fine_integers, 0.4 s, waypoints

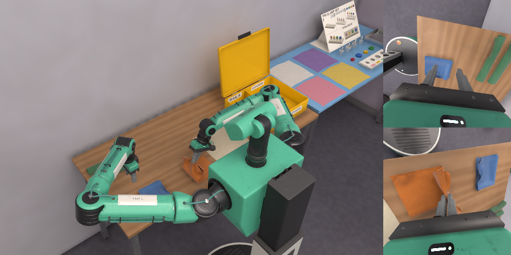R 480 -29 93, 0 42 -91, 1 91 42, 4. L 513 321 195, 1 -1 -100, 100 -1 1, 49. Base. Camera -558 769 1519, 59 -45 -67, -61 -79 -1
48014,-2910,9287,-91,-30658,-6821,439,51332,32095,19461,22207,22038,-22,4865,0,0,0

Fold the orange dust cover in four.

47856,-6155,8088,21,-30362,-8191,0,51310,32034,19494,22207,22039,-18,4865,-5,2,0
